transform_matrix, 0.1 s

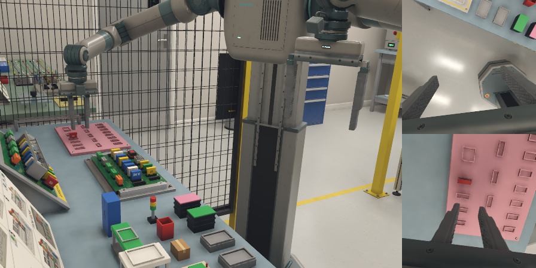R 404 -563 80, 0 0 -100, -86 50 0, 39. L 542 333 299, 0 0 -100, 0 -100 0, 128. Base. Camera 1381 531 514, -82 -48 -30, -52 86 4
right matrix: -0.503 -0.864 0.000 0.404 -0.864 0.503 0.003 -0.563 -0.002 0.002 -1.000 0.080; gripper: 0.039
left matrix: 1.000 0.001 -0.002 0.542 0.001 -1.000 -0.001 0.333 -0.002 0.001 -1.000 0.299; gripper: 0.128
base: 0.000 0.000 0.000

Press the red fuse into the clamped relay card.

right matrix: -0.504 -0.864 -0.001 0.392 -0.864 0.504 -0.002 -0.610 0.002 0.000 -1.000 0.072
left matrix: 1.000 0.001 -0.003 0.542 0.001 -1.000 -0.002 0.333 -0.003 0.002 -1.000 0.299
